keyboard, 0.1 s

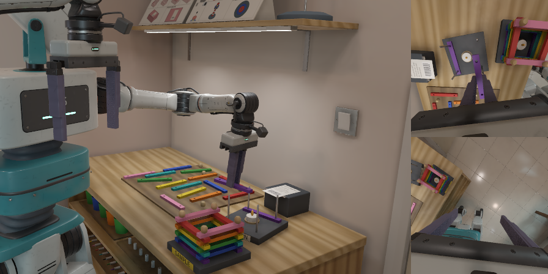R -224 166 765, 0 100 0, -49 0 -87, 128. L 100 421 1192, -9 99 8, -69 0 -73, 17. Base. Camera 572, 1 23 97, 100 -3 0

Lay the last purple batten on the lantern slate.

L> d8 f4 s12 q1 x17
